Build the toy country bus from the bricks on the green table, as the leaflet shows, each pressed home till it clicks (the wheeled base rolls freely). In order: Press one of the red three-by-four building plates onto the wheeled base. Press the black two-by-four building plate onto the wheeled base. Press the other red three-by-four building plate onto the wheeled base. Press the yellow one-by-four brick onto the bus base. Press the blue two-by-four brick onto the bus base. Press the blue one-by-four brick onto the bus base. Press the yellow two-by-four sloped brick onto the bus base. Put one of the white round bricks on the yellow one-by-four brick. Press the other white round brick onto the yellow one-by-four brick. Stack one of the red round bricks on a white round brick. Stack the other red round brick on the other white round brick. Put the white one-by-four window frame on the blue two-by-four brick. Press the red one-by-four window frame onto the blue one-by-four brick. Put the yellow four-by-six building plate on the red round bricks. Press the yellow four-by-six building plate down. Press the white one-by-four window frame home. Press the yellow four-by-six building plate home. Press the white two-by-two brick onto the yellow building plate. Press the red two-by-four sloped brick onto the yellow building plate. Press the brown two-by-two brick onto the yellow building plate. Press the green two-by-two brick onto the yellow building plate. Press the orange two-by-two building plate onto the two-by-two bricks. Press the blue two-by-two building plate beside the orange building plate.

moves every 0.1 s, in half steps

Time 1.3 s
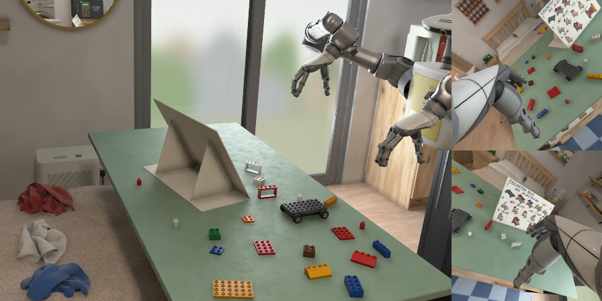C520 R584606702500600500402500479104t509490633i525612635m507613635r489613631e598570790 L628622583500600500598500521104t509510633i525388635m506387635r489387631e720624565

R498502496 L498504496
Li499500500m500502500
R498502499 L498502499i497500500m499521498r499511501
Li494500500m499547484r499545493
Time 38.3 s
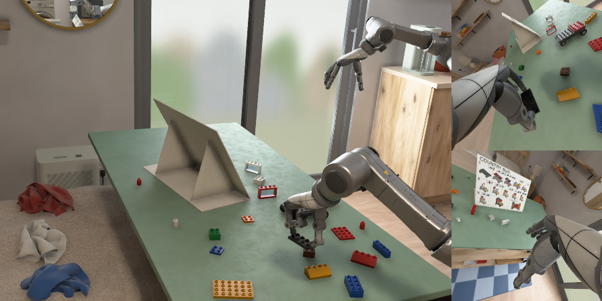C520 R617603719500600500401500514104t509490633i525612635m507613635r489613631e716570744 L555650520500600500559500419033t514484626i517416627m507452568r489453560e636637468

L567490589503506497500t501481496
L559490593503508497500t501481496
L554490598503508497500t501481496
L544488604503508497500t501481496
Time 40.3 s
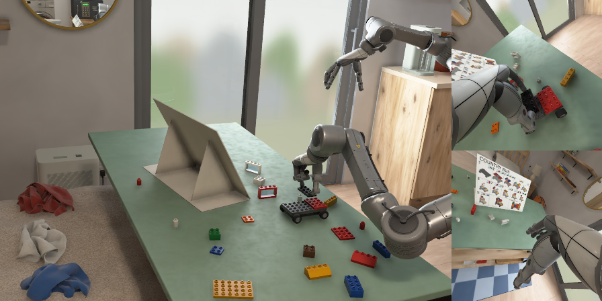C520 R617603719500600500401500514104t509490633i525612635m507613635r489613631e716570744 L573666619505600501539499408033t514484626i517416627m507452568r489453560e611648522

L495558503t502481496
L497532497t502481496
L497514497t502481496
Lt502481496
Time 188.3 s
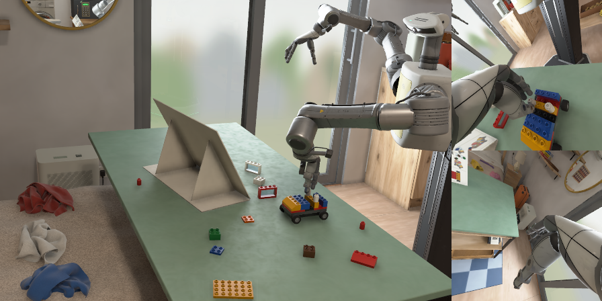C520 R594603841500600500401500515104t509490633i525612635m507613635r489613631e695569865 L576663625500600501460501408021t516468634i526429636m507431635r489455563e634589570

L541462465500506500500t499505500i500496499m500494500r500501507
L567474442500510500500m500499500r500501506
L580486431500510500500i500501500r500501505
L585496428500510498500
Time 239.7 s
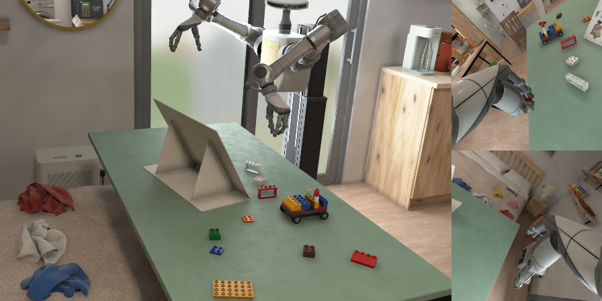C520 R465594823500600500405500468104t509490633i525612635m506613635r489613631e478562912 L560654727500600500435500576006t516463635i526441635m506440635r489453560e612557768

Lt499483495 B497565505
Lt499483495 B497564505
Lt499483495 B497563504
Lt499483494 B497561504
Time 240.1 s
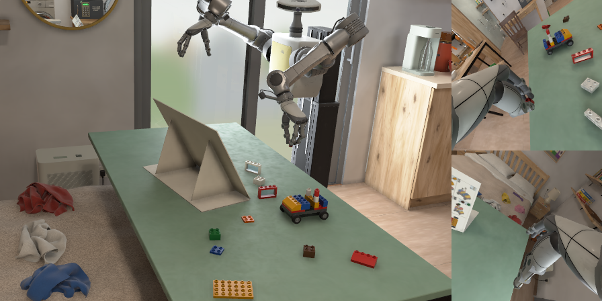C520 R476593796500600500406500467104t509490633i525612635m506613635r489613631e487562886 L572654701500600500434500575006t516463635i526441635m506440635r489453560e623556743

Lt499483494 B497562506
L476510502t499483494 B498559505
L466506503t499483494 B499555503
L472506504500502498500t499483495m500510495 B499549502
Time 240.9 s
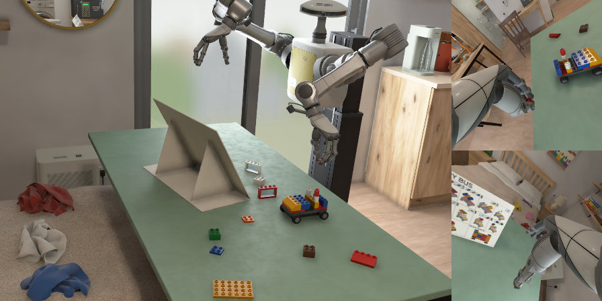C520 R495594753500600500406500465104t509490633i525612635m506613635r489613631e502564845 L592654660499600500432499573006t516463635i525441635m507440635r489453560e642559703

Lt499483494 B499524501
Lt499483494i499508497 B499518501
L482504502t499483494e491456523 B499511501
Lt499483495e489456524
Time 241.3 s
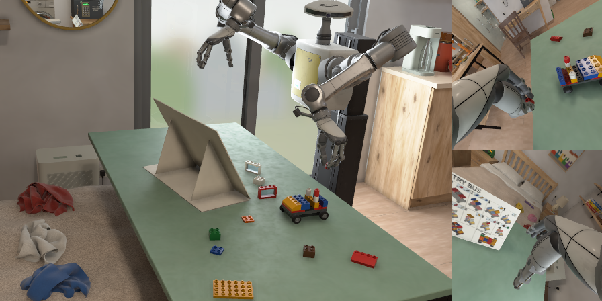C520 R498594745500600500406500465104t509490633i525612635m506613635r489613631e505564838 L596654653499600500432499573006t516463634i526441635m507440635r489453560e645558695

L484506502t499483495i498508497
Lt499483495
Lt499483494
Lt499483494
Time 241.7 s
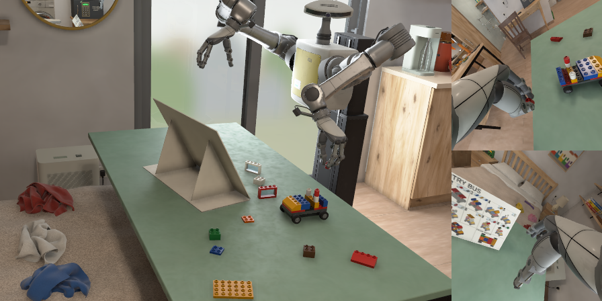C520 R498594745500600500406500465104t509490633i525612635m506613635r489613631e505564837 L595654653499600500432500573006t516463635i526441635m507440635r489453560e645558695

Lt499483494
Lt498483495
Lt498483495
Lt498483495
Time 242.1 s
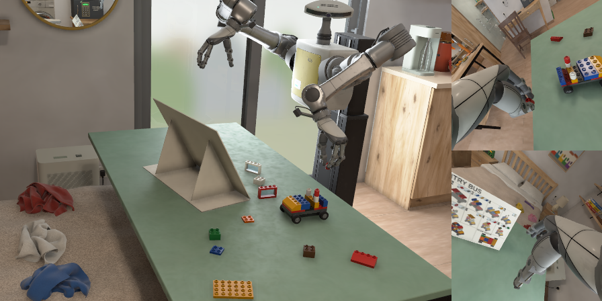C520 R498594745500600500407500465104t509490633i525612635m506613635r489613631e505564837 L596654653499600500432499573006t516463635i526441635m507440635r489453560e645558695

Lt498483494
Lt498483494
R496502500 L488506499t498483494e482446530 E493500
Lt498483495 E471500
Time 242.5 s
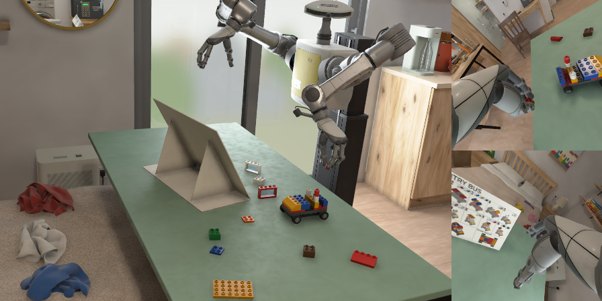C520 R498594745500600500407500465104t509490633i525612635m506613635r489613631e505564837 L596654653499600500432499573006t516463635i526441635m507440635r489453560e644556696

Lt498483495 E438500
Lt498483495 E407500
Lt498483494 E389500
Lt498483494 E390500
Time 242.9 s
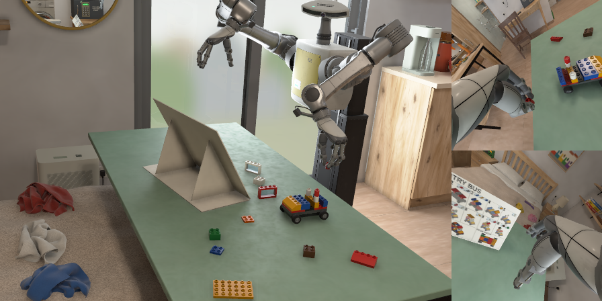C520 R498594745500600500406500465104t509490633i525612635m506613635r489613631e505564837 L596654653499600500432500573006t516463635i526441635m507440635r489453560e642555697

Lt498483494 E410500
Lt498483495 E444500
Lt498483495
Lt498483495
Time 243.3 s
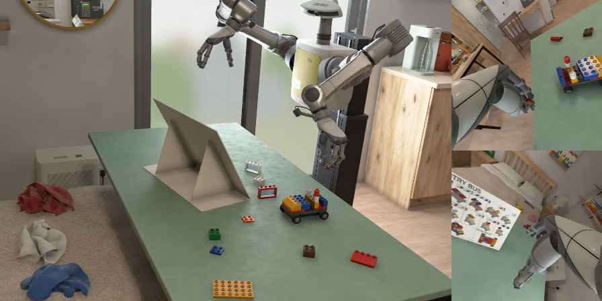C520 R498594745500600500406500465104t509490633i525612635m506613635r489613631e505564837 L596654653499600500432500573006t516463635i526441635m507440635r489453560e642555697

Lt498483494
Lt498483494
Lt498483494
Lt498483494
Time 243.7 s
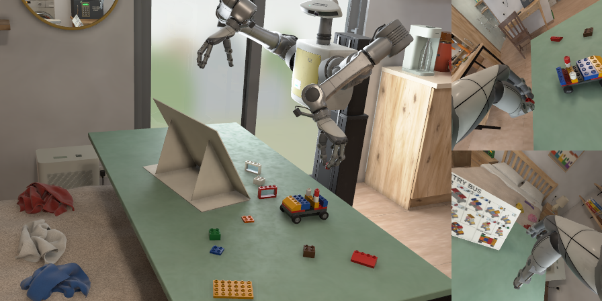C520 R498594745500600500406500465104t509490633i525612635m506613635r489613631e505564837 L596654653499600500432500573006t516463635i526441635m507440635r489453560e642555697

R494504506 L485504495t498483495
R490504527 L472492480499508499500t498483495
R485506551 L458480460499516499500t498483495e493468518
R479508579 L443470438497522500500t498483494e487472515
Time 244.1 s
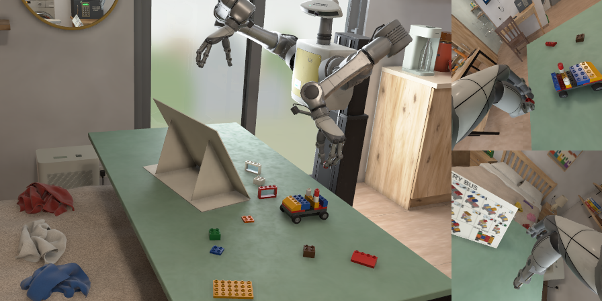C520 R496594753500600500407500465104t509490633i525612635m507613635r489613631e502564843 L592650647499600500437500578006t516463635i526441635m507440635r489453560e641555697

R473508599 L435466421496526499500t498483494e490488507
R470508607 L432472410496528499500t498483494e494510494
R471508608 L434492408496528499500t498483494e486512491
R471510608 L450530423493526498500t498483495e483514491
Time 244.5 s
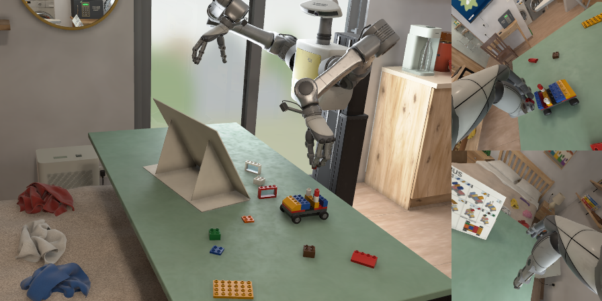C520 R492595772499600499407499464104t509490633i525612635m506613635r489613631e493566864 L580646632499600499452500588006t516463634i526441635m507440635r489453560e630556696

R471512611 L470558443493524498500t498483495
R473510610 L482554467496516501500t498483495
R474506611 L496540484497508503500t498483494
R472508613 L499518493t498483494
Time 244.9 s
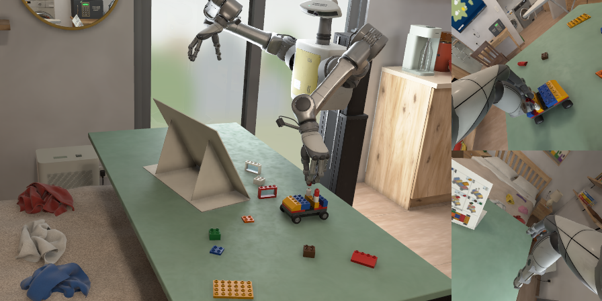C520 R486597799499600499407499464104t509490633i525612635m506613635r489613631e489569887 L576658625500600498464502593006t516463635i526441635m507440635r489453560e621559694

R472510613 L499506496t497483494
R470510610 Lt497483494
R470510610 Lt497483494
R470510610 Lt497483495
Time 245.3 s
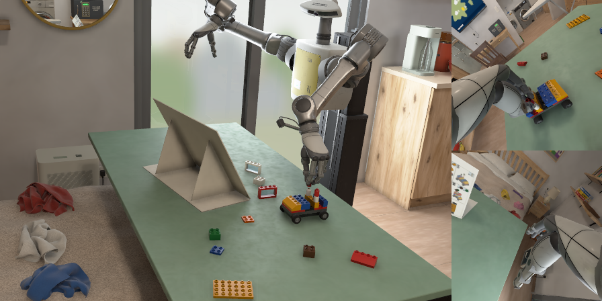C520 R481599823500600500407499464104t509490633i525612635m506613635r489613631e492572911 L576659626499600497464502593006t516463634i526441635m507440635r489453560e621560694

R473510610 Lt497483495
R473508610 Lt497483495
R471508611 Lt497483494
R470510610 Lt497483494
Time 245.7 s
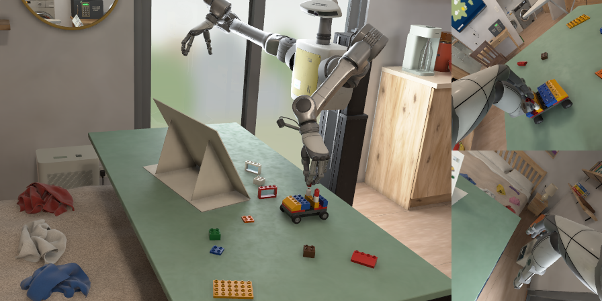C520 R475600846500600500407500464104t509490633i525612635m506613635r489613631e501575934 L576659626499600497464502593006t516463635i526441635m507440635r489453560e621560694

R470510610 Lt497483494
R471510611 Lt497483494
R473510610 Lt497483494
R471508608 Lt497483495
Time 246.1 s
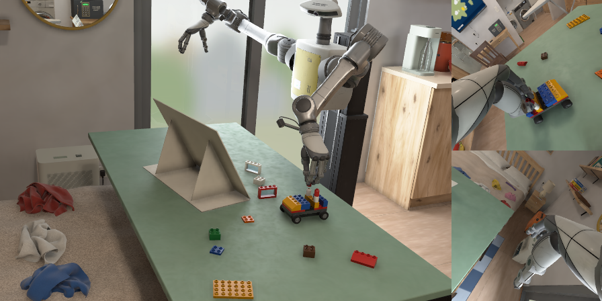C520 R470602870500600500407500464104t509490633i525612635m506613635r489613631e516577953 L576659626499600497464502593006t516463634i526441635m507440635r489453560e621560694

R471508608 Lt497483495
R471508606 Lt497483495
R473508601 Lt497483494
R477508583 Lt497483494
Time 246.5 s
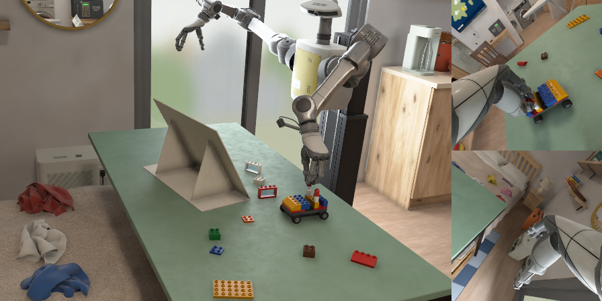C520 R466603890500600500407500464104t509490633i525612635m506613635r489613631e533574965 L576659626499600497464502593006t516463635i526441635m507440635r489453560e621560694

R482506562 Lt497483494
R487504532 Lt497483494
L497500491t497483494
Lt497483495
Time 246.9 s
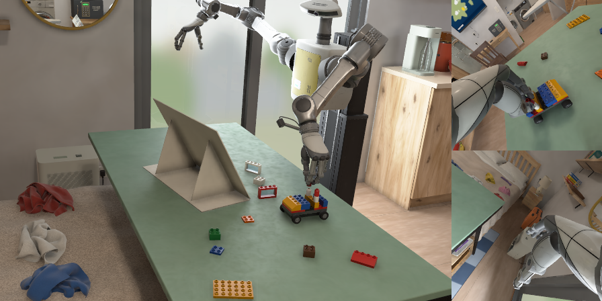C520 R464604898500600500407500464104t509490633i525612635m506613635r489613631e538573968 L576659626499600497464502593006t516463634i526441635m507440635r489453560e621560694

Lt497483495
Lt497483495
Lt497483494
R496502501 Lt497483494
R496500504 Lt497483494
